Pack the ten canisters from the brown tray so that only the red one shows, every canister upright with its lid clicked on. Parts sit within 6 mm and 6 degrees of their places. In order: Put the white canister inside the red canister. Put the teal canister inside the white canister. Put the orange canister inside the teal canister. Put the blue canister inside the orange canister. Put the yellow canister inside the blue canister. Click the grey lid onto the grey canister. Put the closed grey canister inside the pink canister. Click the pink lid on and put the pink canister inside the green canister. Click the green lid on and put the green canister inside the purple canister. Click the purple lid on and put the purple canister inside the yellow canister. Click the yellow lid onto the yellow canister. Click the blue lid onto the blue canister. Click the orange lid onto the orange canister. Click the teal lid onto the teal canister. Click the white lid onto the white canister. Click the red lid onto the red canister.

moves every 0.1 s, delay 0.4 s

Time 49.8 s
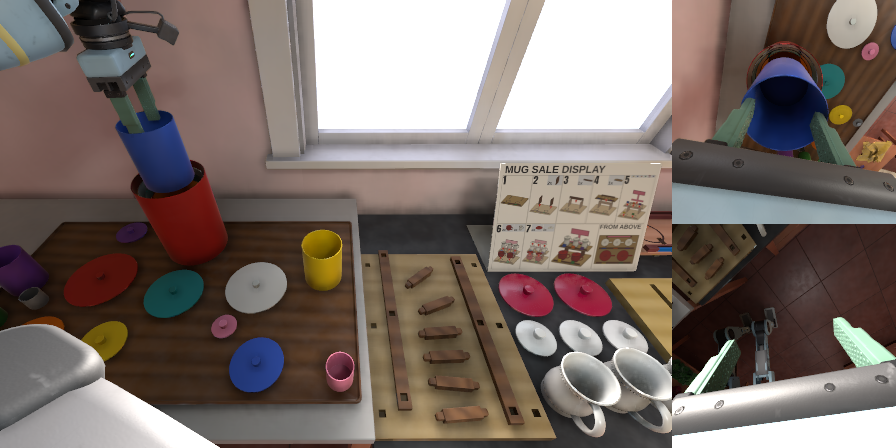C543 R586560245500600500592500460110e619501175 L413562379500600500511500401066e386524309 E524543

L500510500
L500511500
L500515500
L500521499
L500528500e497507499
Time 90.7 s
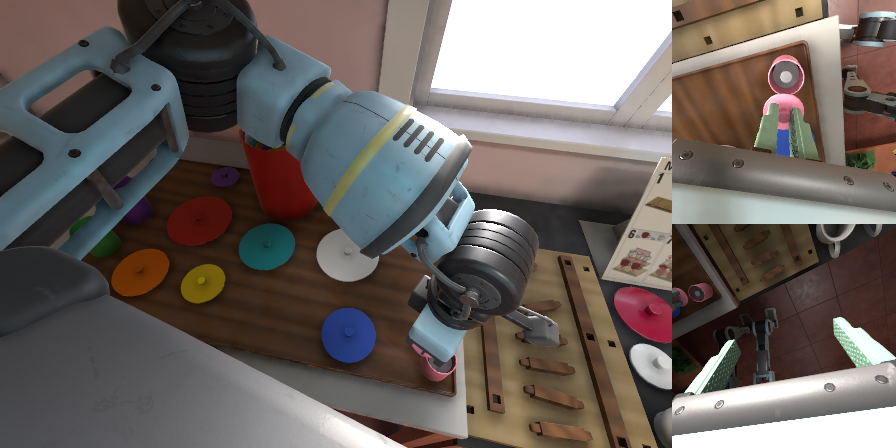C551 R585557247500600500592500460110e619498177 L531612287500600500437500423014e467528321 E524552

L513504492
L513506492
L509508495
L504510498
L501511500
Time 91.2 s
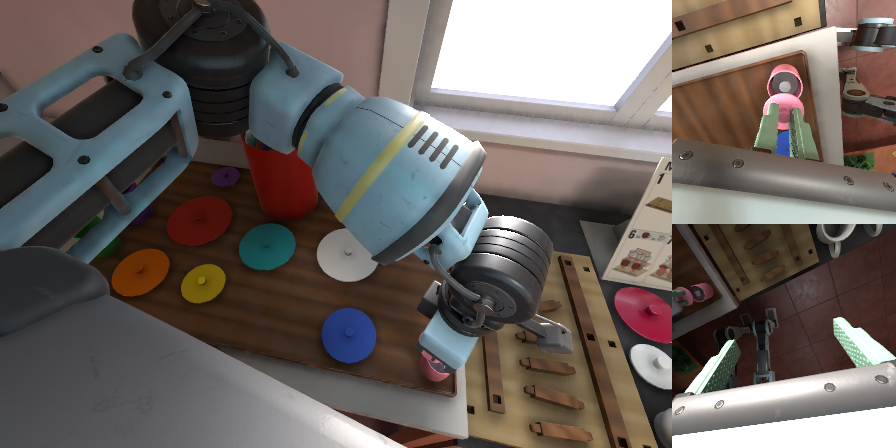C551 R586557247500600500592500460110e619498177 L534612285500600500437500423014e470529319 E524552

L500511501
L500511500
L500511500
L500511500
L500515500
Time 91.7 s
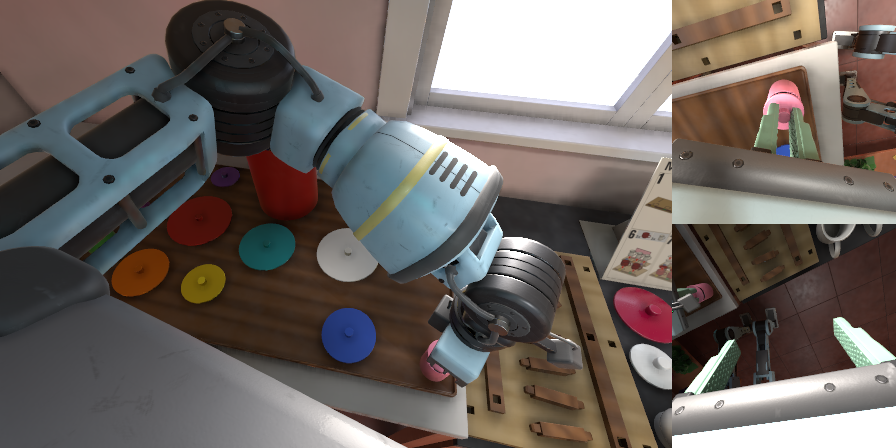C551 R586557247500600500592500460110e619498177 L537617283500600500437500423014e475532317 E524552

L500518500
L500519500500500500500
hold
hold
L499511500
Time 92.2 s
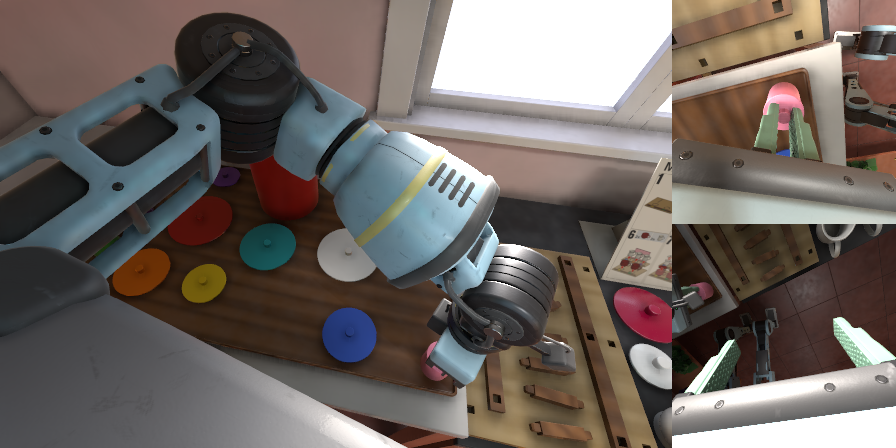C551 R586557247501600500592500460110e620498177 L538620284500600500437500423014e476534318 E524552

L499504500
L498495501
L496486501500499500500
L487478504500497500500e487481505
L477478508500496500500
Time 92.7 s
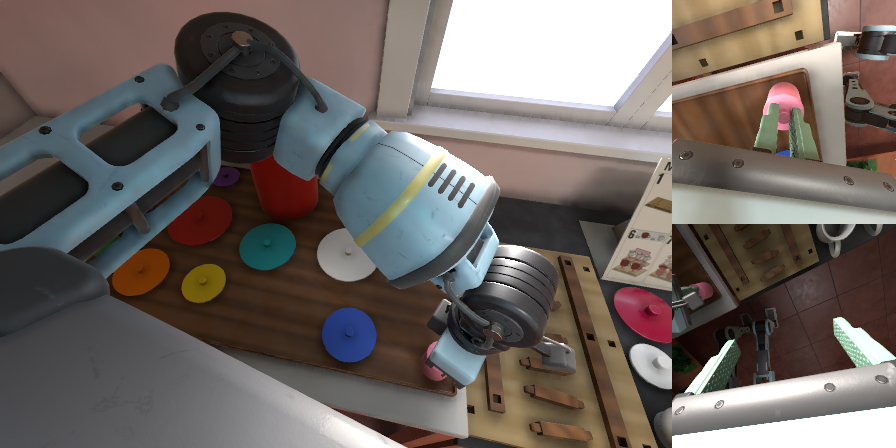C551 R586557247500600500592500460110e620498177 L537620283501600501437501423014e476534317 E524552

L465483514500494500500
L455489517500492500500
L450492519500490500500
L448493519500490501500e447489511
L448493518500491501500e446489507
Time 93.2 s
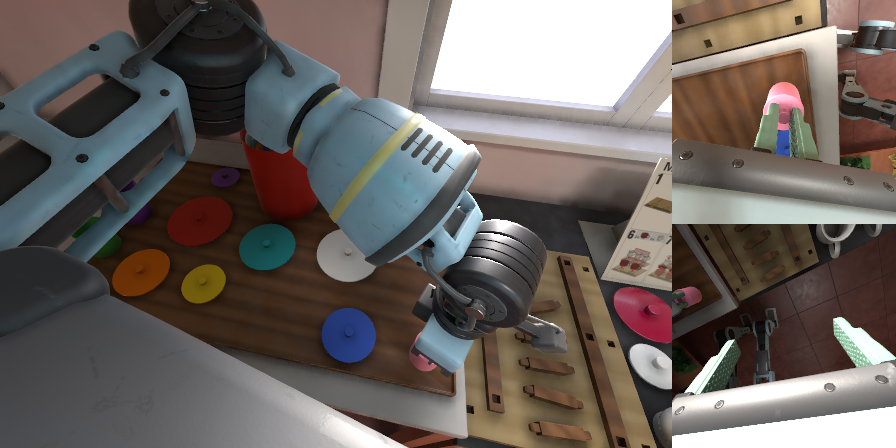C551 R586557247500600500592500460110e619498177 L530612286501600500440501420014e469528320 E524552

L448493519500490501500e441492504
L450493519500490500500e441494499
L448495519500490501500e438495495
L449493519500491501500e437497490
L449493519500491500500e435501484
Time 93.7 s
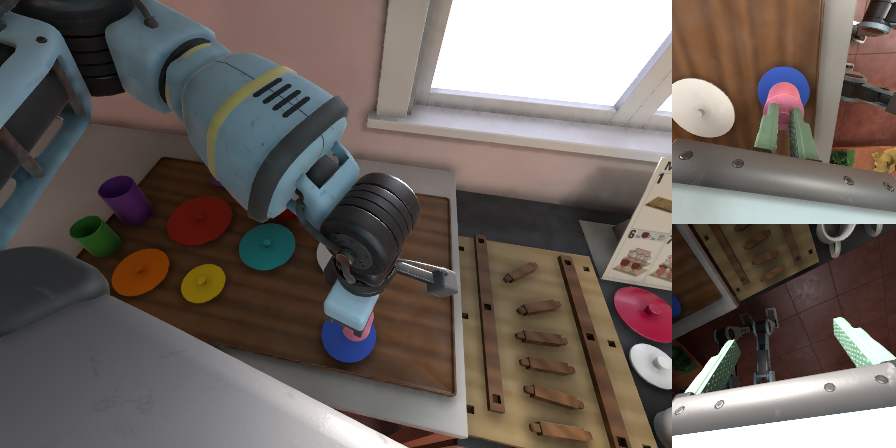C551 R586557247500600500592500460110e619498177 L503607296501600500456501410014e442522327 E524552

L449494519500491500500e436504478
L449494519500490501500e435512473
L449493519500490501500e438521468
L449493519500491501500e442520463
L448494520500491500500e448522458
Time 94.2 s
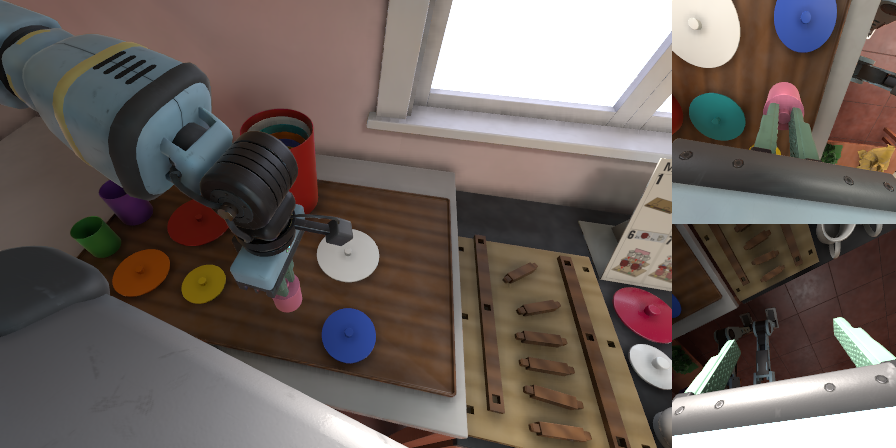C551 R586558247500600500592500460110e619498177 L475604306501600500473501404014e408521323 E524552

L449494519500490500500e453525456
L448493519500490501500
L448493519500490501500
L449493520500490501500
L449493520500490501500
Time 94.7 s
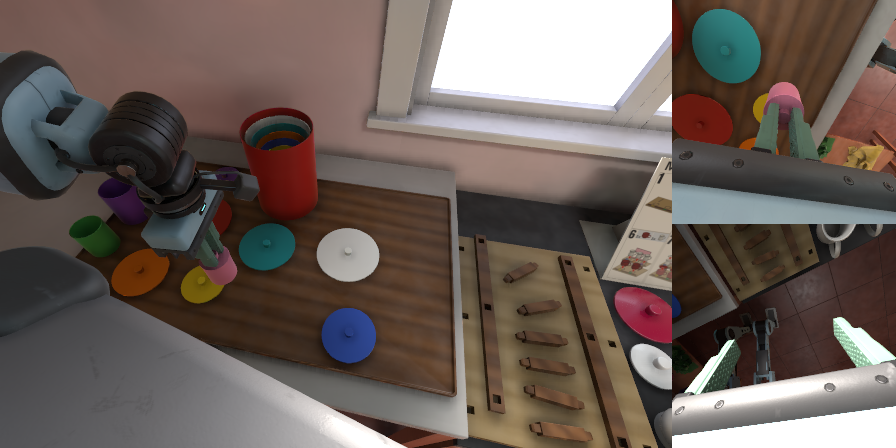C551 R586557247500600500592500460110e619498177 L447600316502600500490500400014e374530304 E524552

L449493519501491500500
L449493519501491500500e489516471
L449493519500490501500
L449494520500490501500
L449495520500491501500
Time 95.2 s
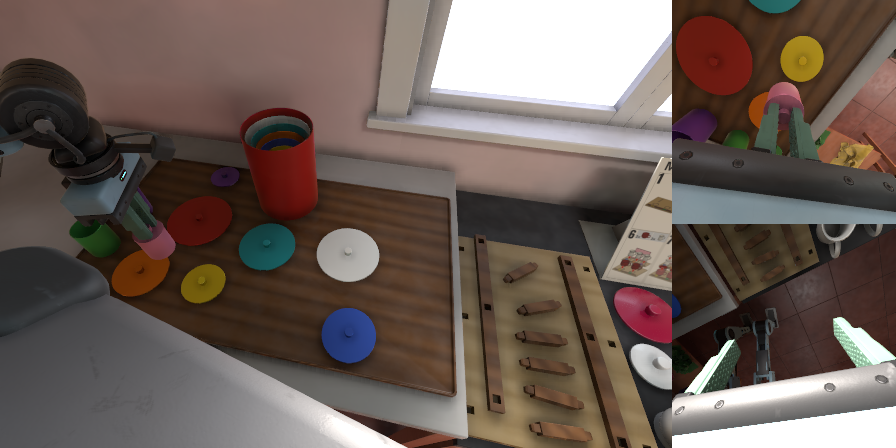C551 R586557247500600500592500460110e619498177 L419596326501600500509500400014e358541281 E524552

L449496519500491500500
L454501517500491500500
L461508515500492501500
L475513511501495501500
L488515506
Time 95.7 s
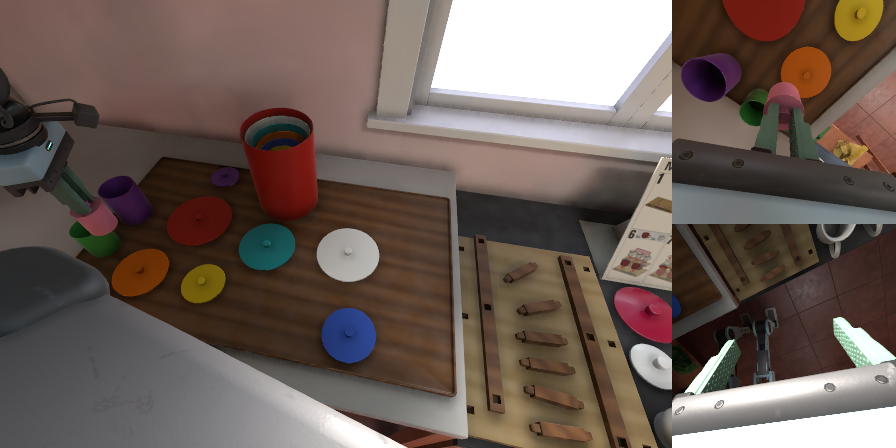C551 R586557247500600500592500460110e619498177 L391593337501600500526500403014e354547270 E524552

L496510502
L499503501500500500500
hold
hold
hold
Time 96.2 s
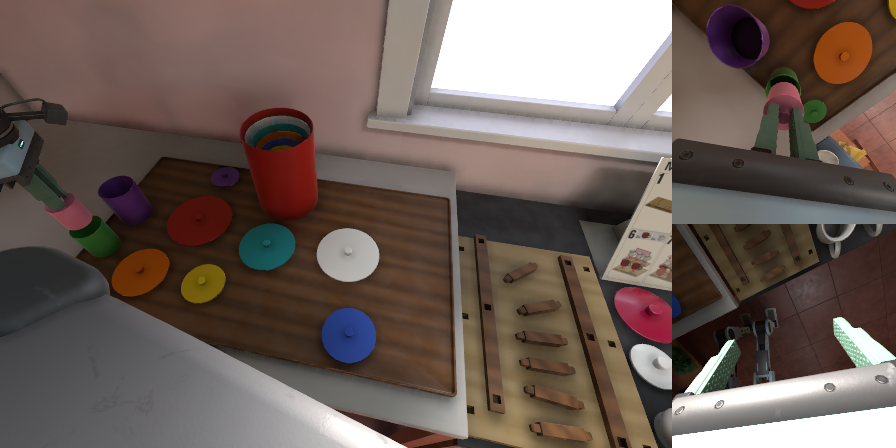C551 R586557247500600500592500460110e619498177 L376599342501600500535500406014e354546268 E524552

hold
L500504500
L500508500
L500510500
L500510500
L500512500
L500516500
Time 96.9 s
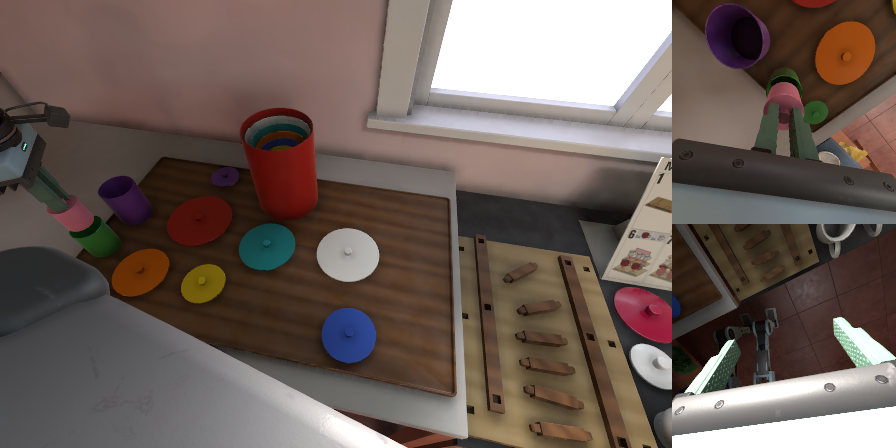C551 R586557247500600500592500460110e619498177 L376600342501600500535500406014e354546269 E524552

L500522500
L500526500e501503502
L500524500
L500517500
L500512500
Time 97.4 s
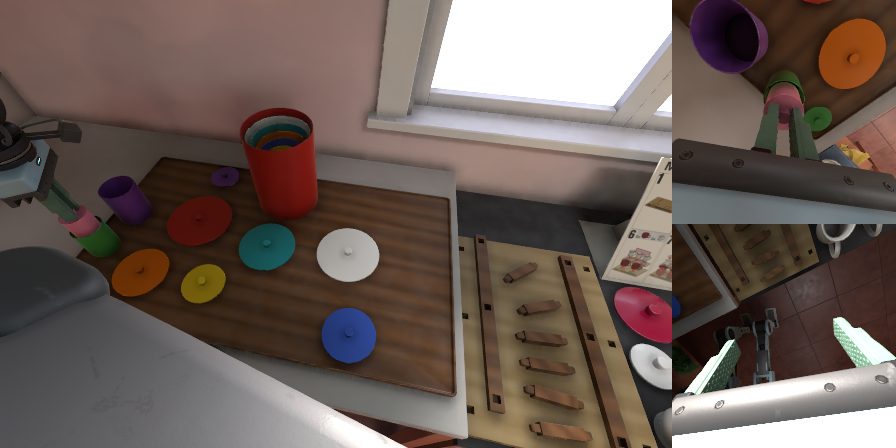C551 R586557247500600500592500460110e619498177 L376607342501600500535500406014e354546269 E524552

L500509500
L500505500
hold
hold
L500500500500500500510
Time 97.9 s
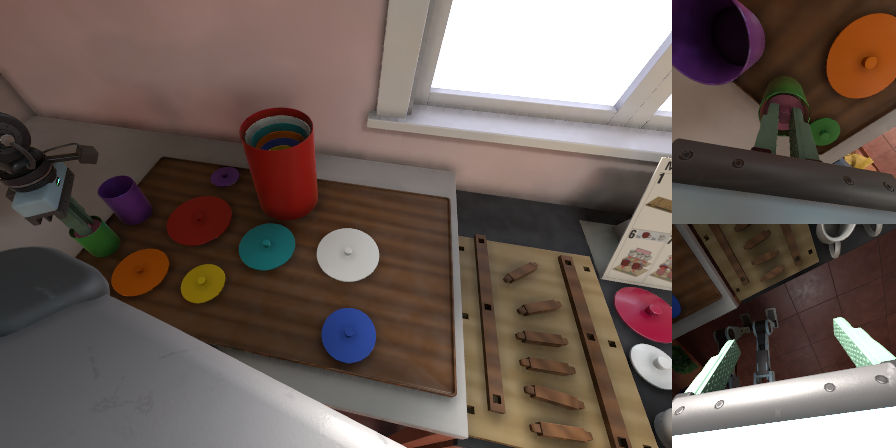C551 R586557247500600500592500460110e619498177 L376618342501600500535500406014e354546270 E524552

L500500500500500500507
hold
hold
L500498500
L500491500
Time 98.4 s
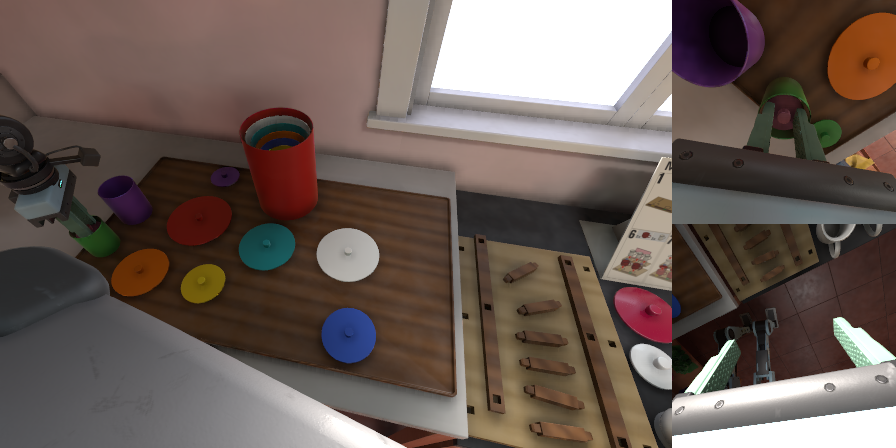C551 R586557247500600500592500460110e619498177 L376619342501600500535500406024e354546270 E524552

L500484498
L498480490
L496481480
L492487466e494514464
L490495456e495516455
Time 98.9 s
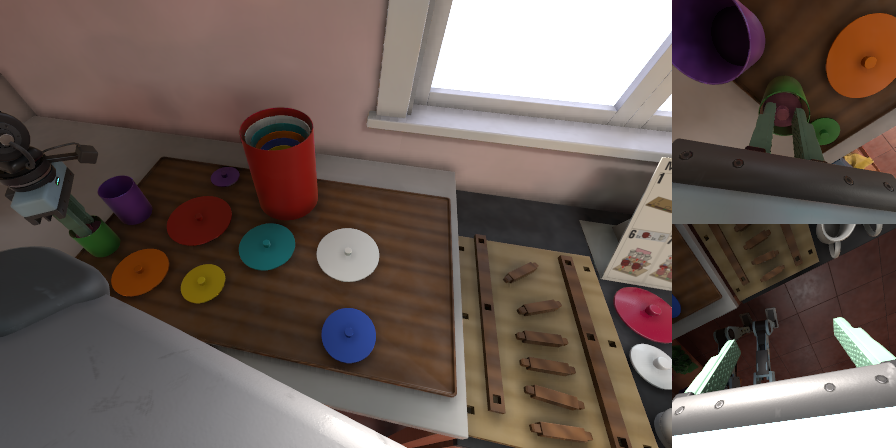C551 R586557247500600500592500460110e619498177 L376616342501600500536500407021e354546270 E524552

L491503457e497512456
L493510465e499506465
L496518479e500503479
L499523491e500501492
L500524498e500501500
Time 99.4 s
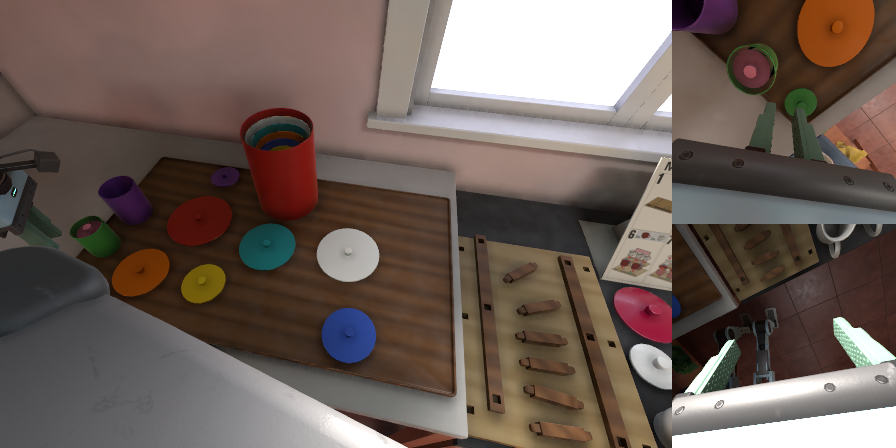C551 R586557247500600500592500460110e619498177 L372610326501600501535500407021e351551254 E524552

L499521500e501504503
L500512500e500501501
Le500500501
hold
hold
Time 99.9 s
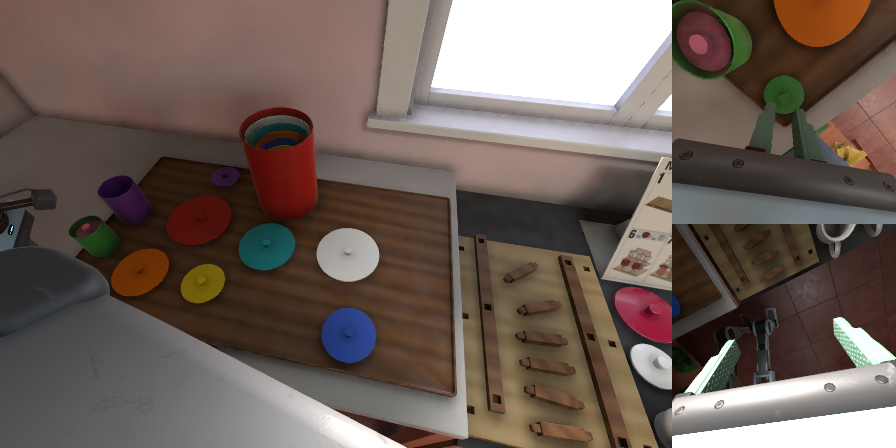C551 R586557247500600500592500460110e619498177 L371620318501600500535500406021e351553244 E524552

L500506500500500500507
L500512500
L501515501
L501515501
L500513500e501504503
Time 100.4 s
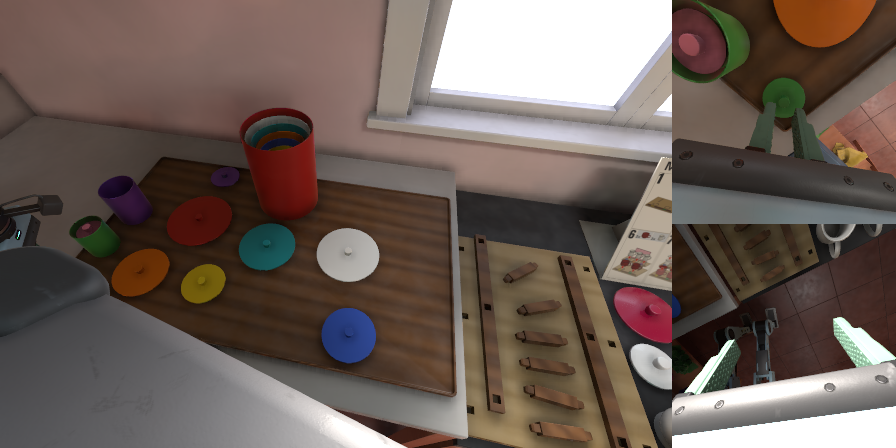C551 R586557247500600500592500460110e619498177 L371622318501600500535500406021e351553245 E524552

L500510499
L500506500
hold
hold
hold
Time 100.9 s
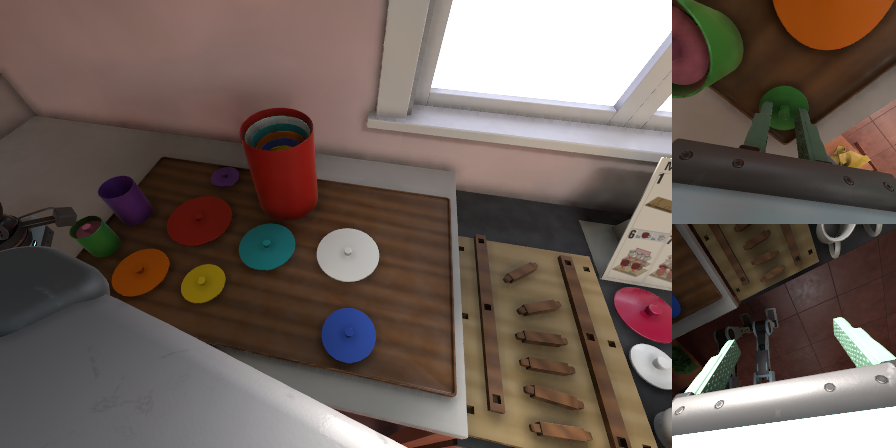C551 R586557247500600500592500460110e619498177 L371630318501600500535500406028e351554247 E524552

L500500500500500500482
hold
hold
hold
L500495500
L500486500
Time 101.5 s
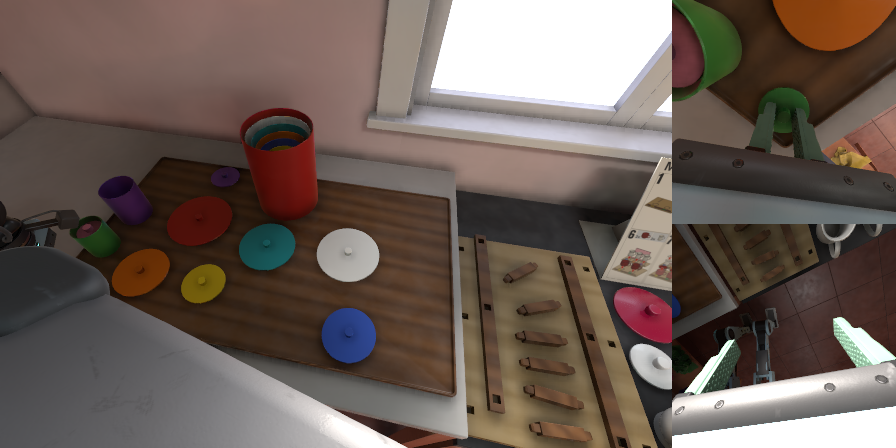C551 R586557247500600500592500460110e619498177 L371631318501600500535500406021e351554247 E524552

L500475500
L500465500e500499495
L501462502e500500497
L501466506e500499504
L503474516
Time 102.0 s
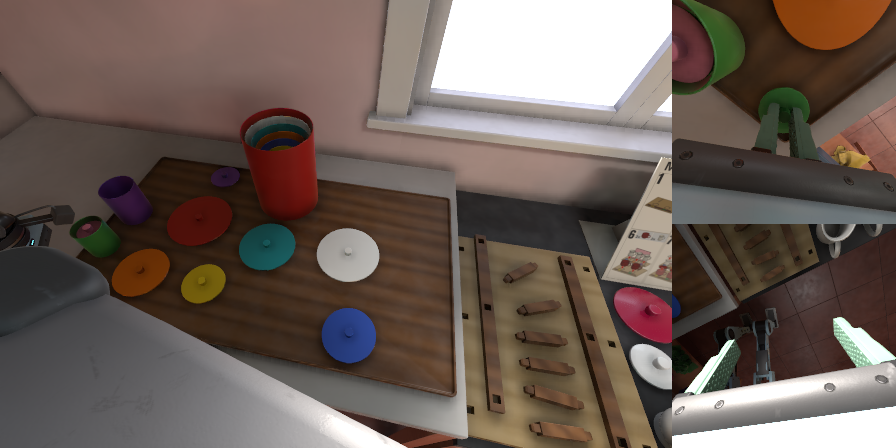C551 R586557247500600500592500460110e619498177 L371627318501600500535500406014e351553246 E524552

L506482529
L507489533
L505495528
L503499518
hold
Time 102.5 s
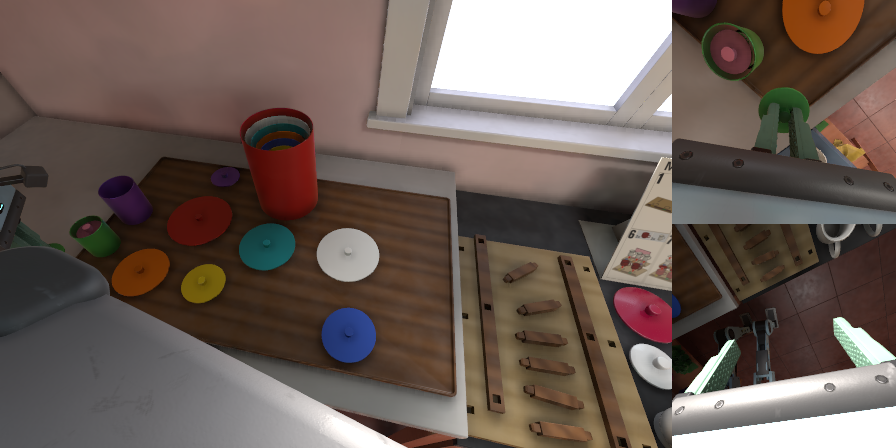C551 R586557247500600500592500460110e619498177 L372610323501600500536500407014e351552247 E524552

hold
hold
hold
L502500508e502501509
L503501516e503499516
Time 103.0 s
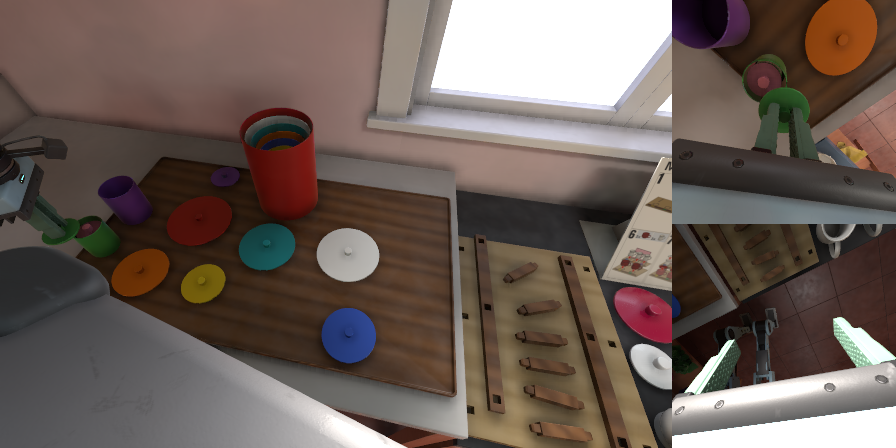C551 R586557247500600500592500460110e619498177 L374608334501600500536500407014e352548260 E524552

L504504519
L503507518
L502508512
L501508505
L500509500
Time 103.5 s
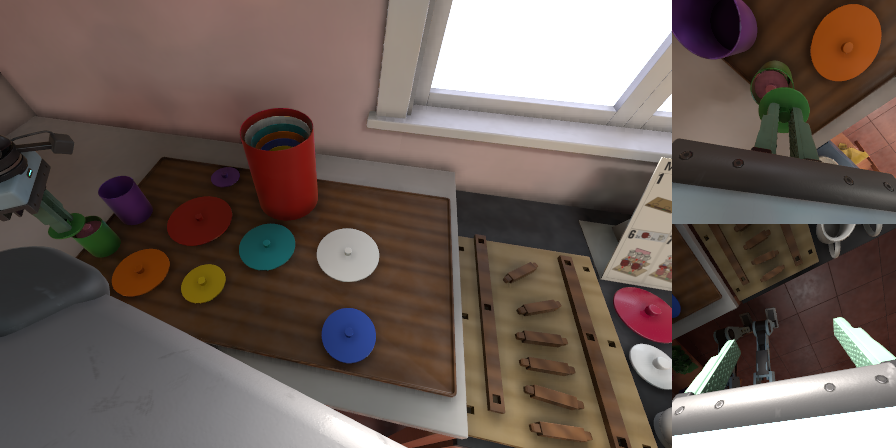C551 R586557247500600500592500460110e619498177 L375608338501600500535500406014e352548263 E524552

L500509500
L500510500
L500510500
L500510500
L500512500
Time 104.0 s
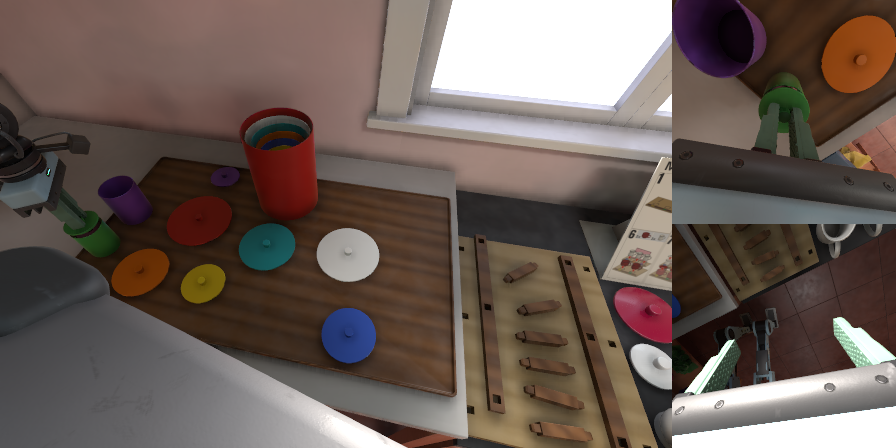C551 R586557247500600500592500460110e619498177 L376613342501600500535500407014e354546269 E524552

L500515500
L500519499
hold
hold
hold
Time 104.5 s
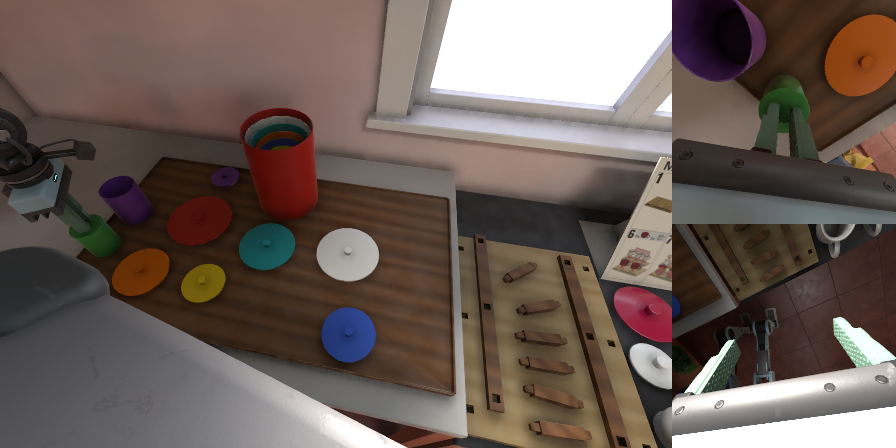C551 R585557247500600500592500460110e619498177 L376615343500600501536501407014e354545271 E524552

L500513499
L500506499
L500499499e500504498
L501490500499499500500
L504480502500497500500
L507473504500494500500
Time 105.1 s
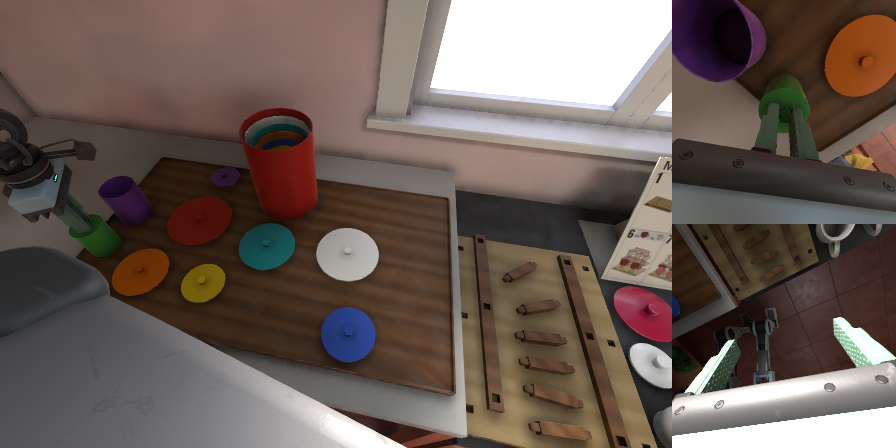C551 R585557247500600500592500460110e619498177 L376615343500600501536501407014e354545271 E524552

L511466508500491500500
L515461511500489500500
L515461510500489500500
L513466509500490500500
L510474507500492500500
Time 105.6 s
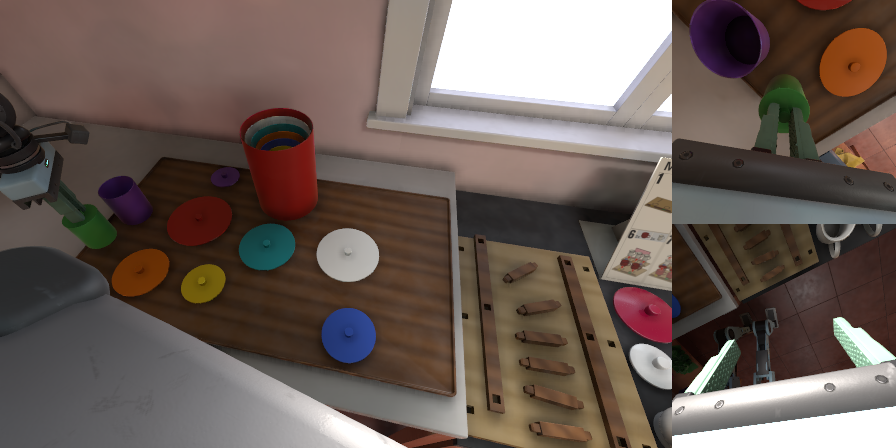C551 R586557247500600500592500460110e619498177 L378607343501600500542500409014e354546270 E524552

L507482505500494500500
L503490502
L501497501500499500500
L500500500
hold
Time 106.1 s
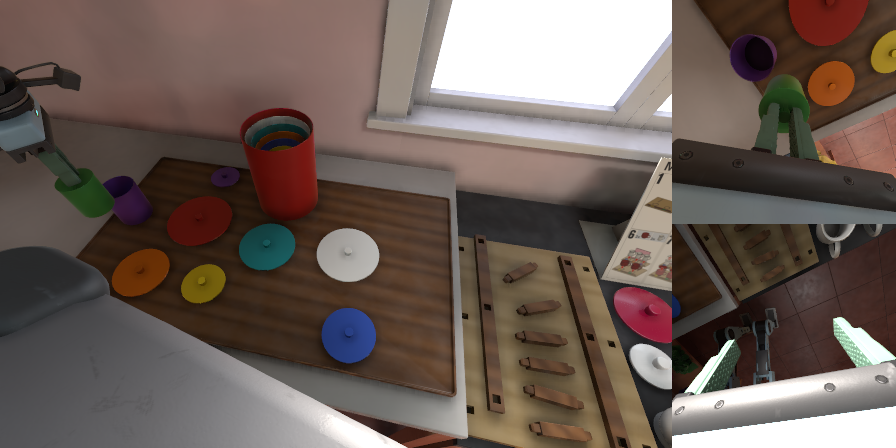C551 R586557247500600500592500460110e619498177 L385589348500600500557500418014e356542277 E524552

L499500501
L498500508
L498499517
L497500527
L496501533
L496504529
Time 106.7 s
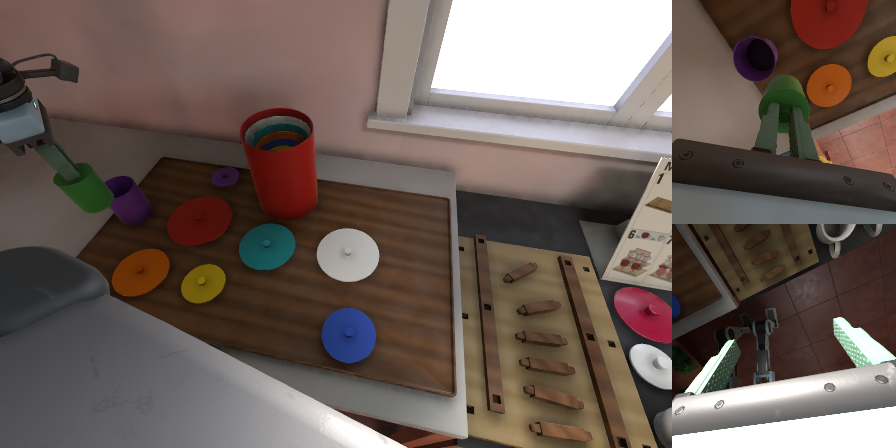C551 R586557247500600500592500460110e619498177 L385588349501600500559500419014e357541278 E524552

L497507520
L498509510
L499510503
L500511500
L500512500
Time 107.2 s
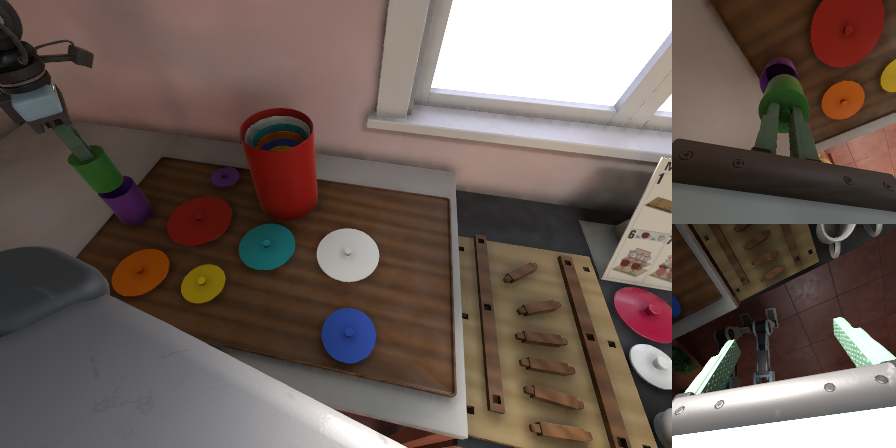C551 R586557247500600500592500460110e619498177 L383589363501600500559500419014e362537288 E524552

L500516500
L500521500
L500528500
L501532500
L501530500
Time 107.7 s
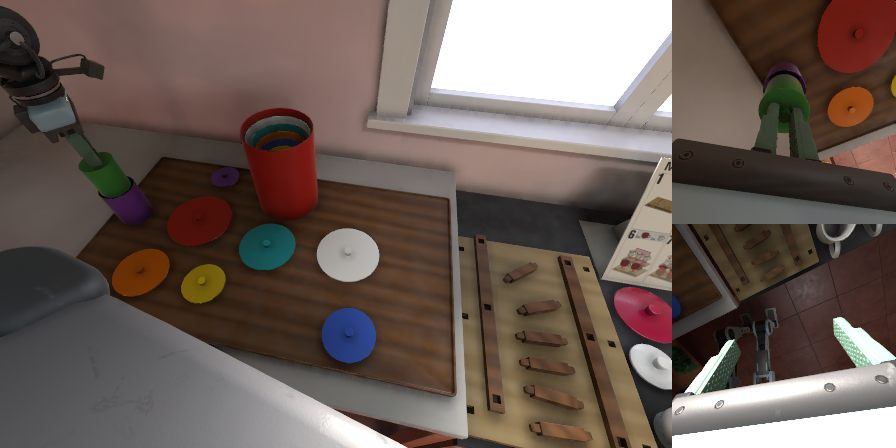C551 R586557247500600500592500460110e619498177 L383595365500600500559500419014e363538290 E524552

L500522500
L500514500
L500509499
L500505500
hold
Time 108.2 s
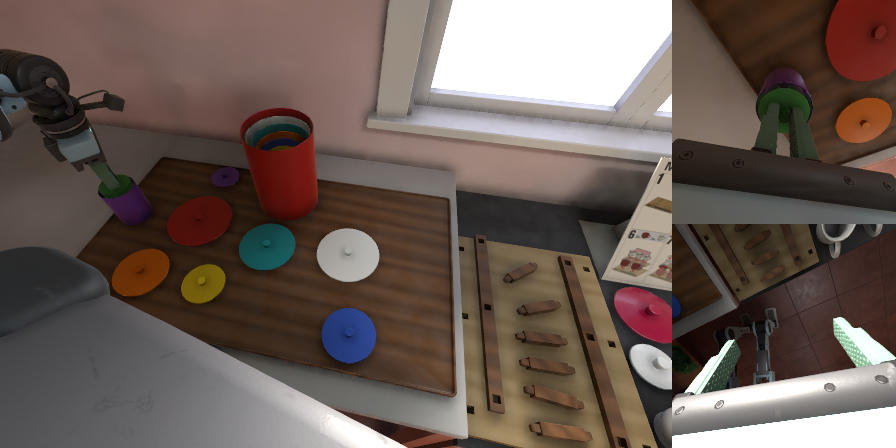C551 R586557247500600500592500460110e619498177 L383611365500600500559500419014e364539292 E524552

hold
hold
L500500500500500500510
L500500500500500500507
hold
hold
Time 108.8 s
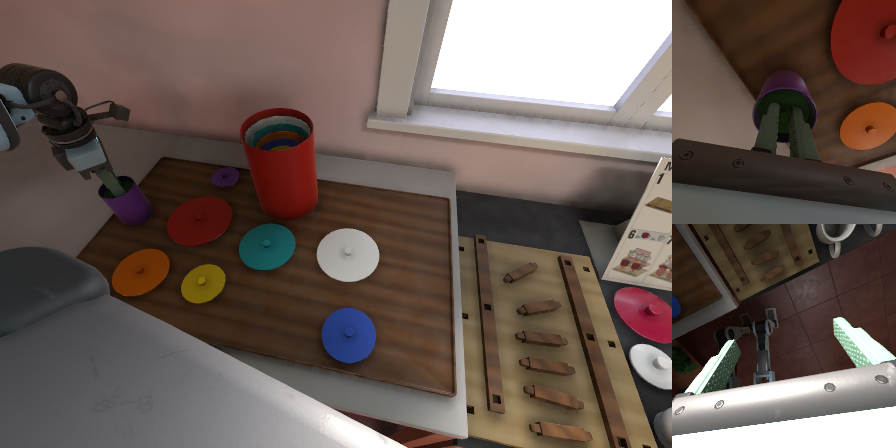C551 R586557247500600500592500460110e619498177 L383614365500600500559500419014e365540292 E524552

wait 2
L500495500
L500487500
L503482501500497500500
L508481505500492500500
L513485508500487500500
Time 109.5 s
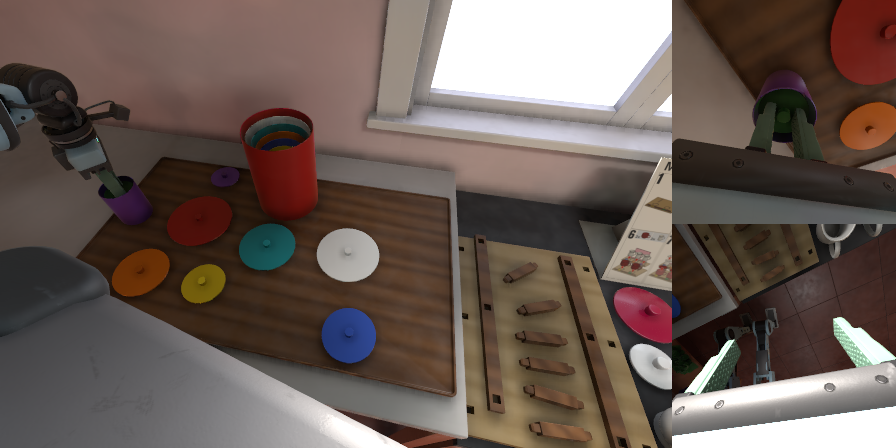C551 R586557247500600500592500460110e619498177 L383614365500600500559500419021e365540293 E524552

L516490510500484500500
L518495511500482500500
L518497512499482500500
L518499512499482500500
L518500512500482500500
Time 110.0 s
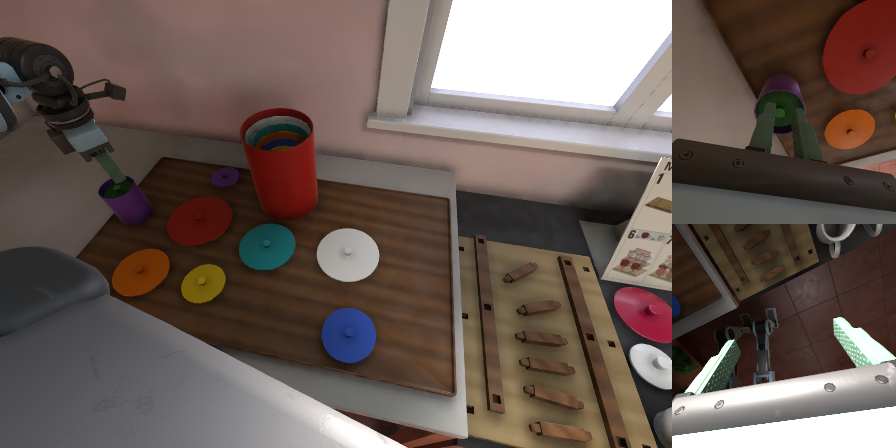C551 R586557247500600500592500460110e619498177 L386606367500600501567500426021e365539294 E524552

L518502511501482500500
L518504511500482500500
L517506511500482500500
L518506512500482500500e514498513
L518507512500482500500e516496514
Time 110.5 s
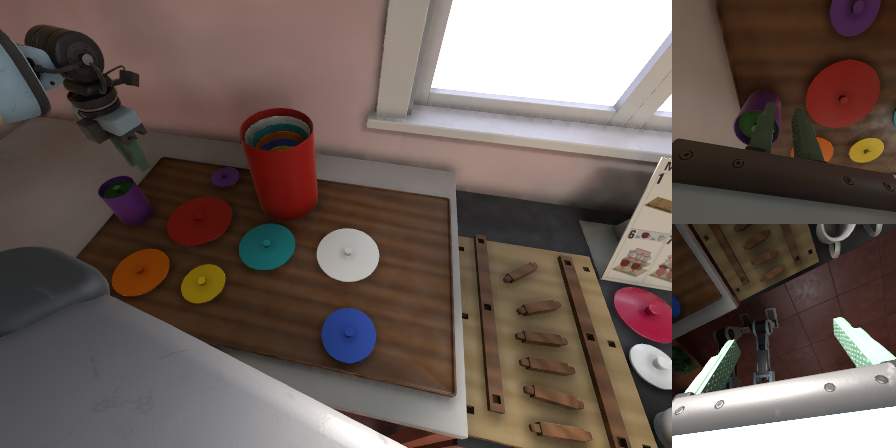C551 R586557247500600500592500460110e619498177 L396605374500600500590500456021e371538301 E524552

L518508512500482500500e516499513
L518510511500483500500
L517512511500483500500
L518511512501482500500
L518512511500482500500
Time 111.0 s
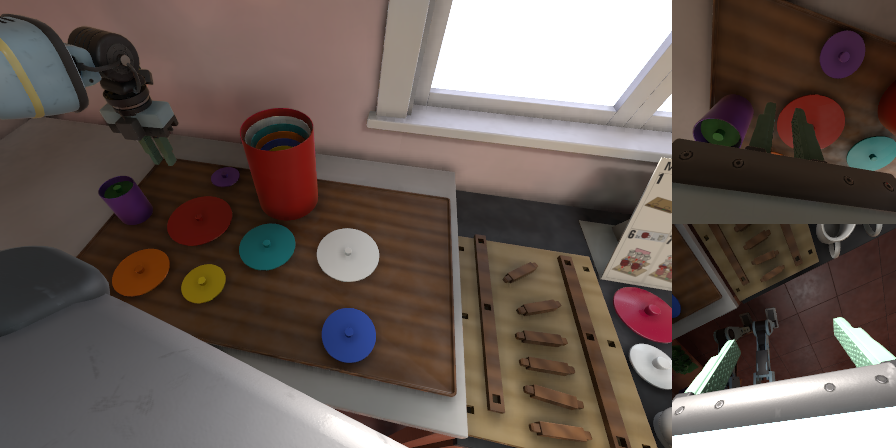C551 R586557247500600500592500460110e619498177 L405607380500600500599500485021e379537309 E524552

L518512511500482500500
L517512511500482500500
L518512512500482500500
L518512512500482500500
L517511511501483500500
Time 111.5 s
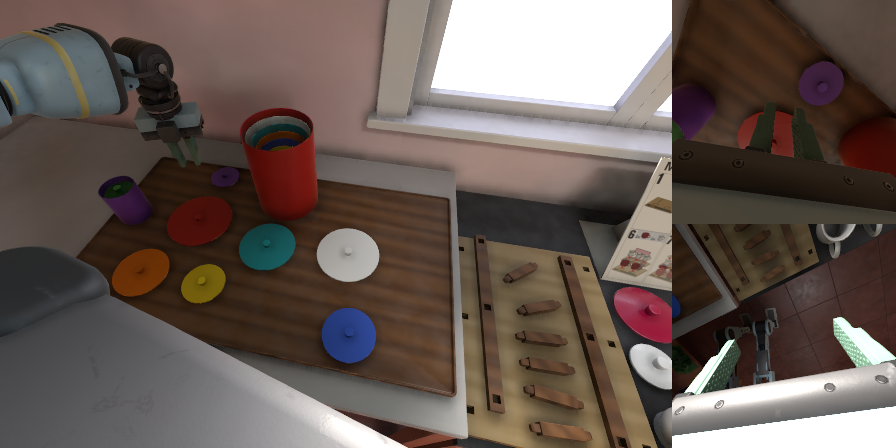C551 R586557247500600500592500460110e619498177 L416614386500600500598500522021e389540316 E524552

L515510509501485500500
L511507507500489500500
hold
L501501501
hold
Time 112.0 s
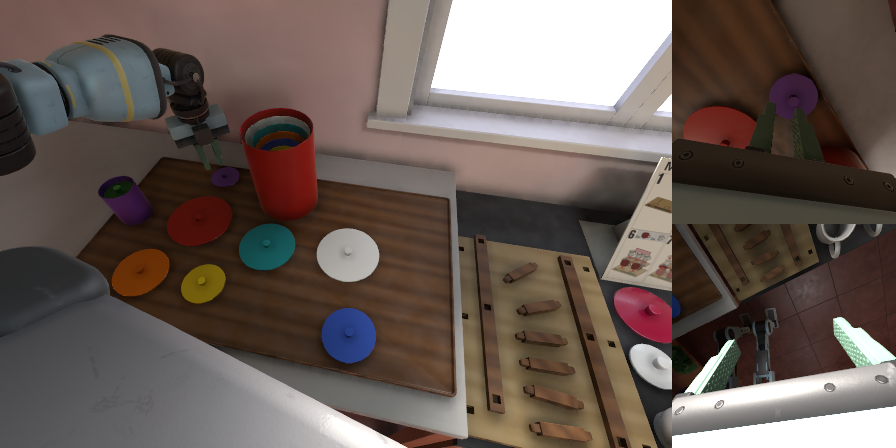C551 R586557247500600500592500460110e619498177 L425620392500600500585500553021e400544322 E524552

hold
L500506500500500500507
L499512500
L500515501
L500515501
L500513500
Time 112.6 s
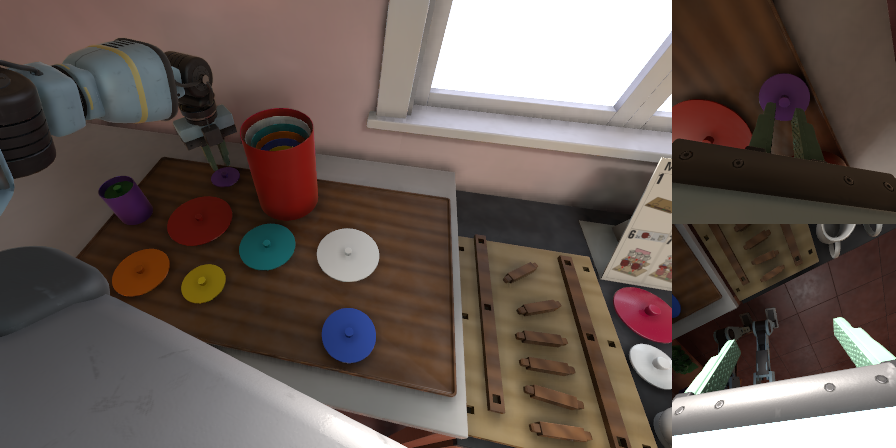C551 R586557247500600500592500460110e619498177 L427622394500600500581500559021e405545323 E524552

L499510500
L500505500
hold
hold
hold
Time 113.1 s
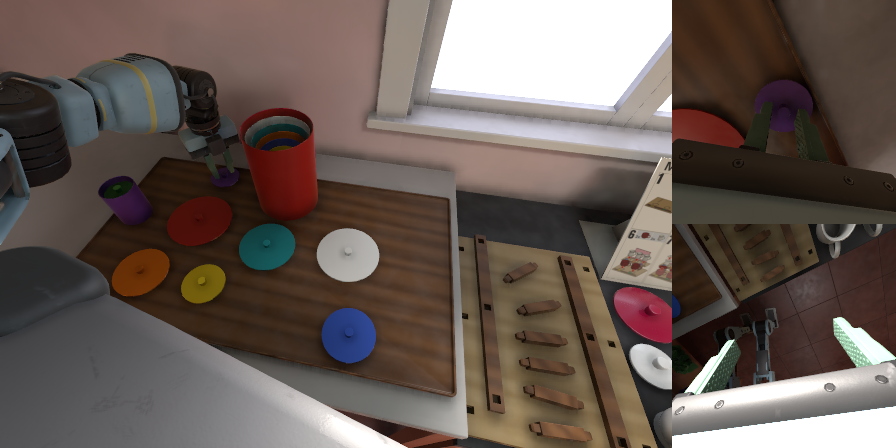C551 R586557247500600500592500460110e619498177 L427629394500600500581500559028e407549324 E524552

L500500500500500500482
hold
hold
hold
L500496500
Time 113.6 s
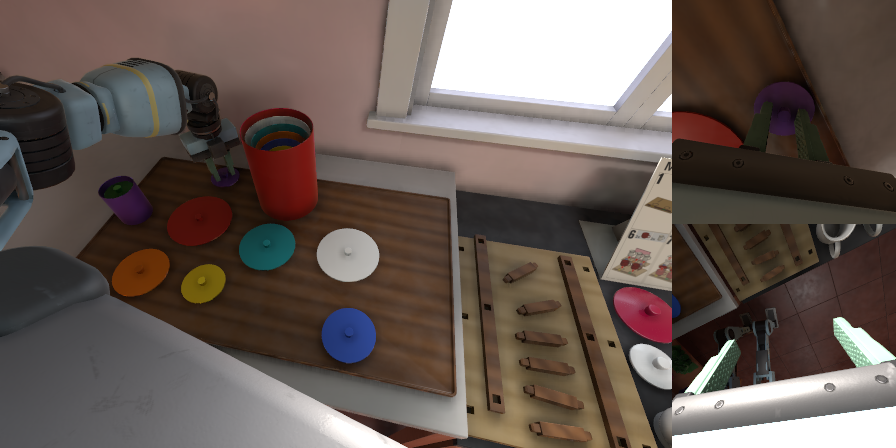C551 R586557247500600500592500460110e619498177 L427630394500600500581500559028e407550324 E524552

L500488500
L500481496500502500500
L502478488500505500500
L504480477500509500500
L505482467500514500500e466480484
L504484460500517500500
